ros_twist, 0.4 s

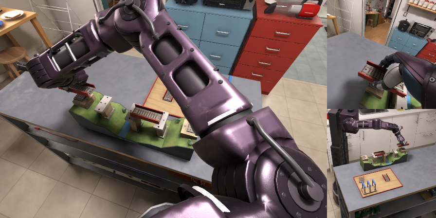R 637 -35 201, 35 24 -91, 57 -82 0, 39, tips 12 13 104, 20 65 105, 5 65 105, -9 36 47, -18 35 42. Base. Head -37 53. Camera 111 -46 599, 48 -36 -80, -60 -80 0

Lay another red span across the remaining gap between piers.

twist: {linear: {x: 0.003, y: 0.006, z: -0.001}, angular: {x: 0.00, y: 0.00, z: 0.00}}
gripper: {position: 0.024}
thumb: {thumb_x: 0.000, thumb_y: 0.000, thumb_z: 0.000}
index: {index_x: 0.000, index_y: 0.000, index_z: 0.000}
middle: {middle_x: 0.000, middle_y: 0.000, middle_z: 0.000}
ring: {ring_x: 0.000, ring_y: 0.000, ring_z: 0.000}
little: {little_x: 0.000, little_y: 0.000, little_z: 0.000}
cmd_vel: {linear: {x: -0.066, y: -0.047}, angular: {z: 0.000}}
head: {pan: 0.00, tilt: 0.00}
